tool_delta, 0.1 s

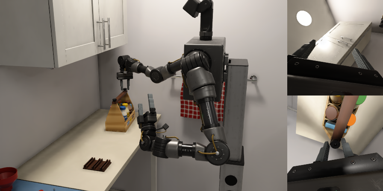R -143 592 2240, 0 100 0, -95 0 -32, 36. L 1 445 1439, -9 -77 64, -39 62 68, 110. Base. Camera 824, 0 28 96, 100 1 0

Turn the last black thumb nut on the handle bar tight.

R501500500500500500500 L500500500 B500500500
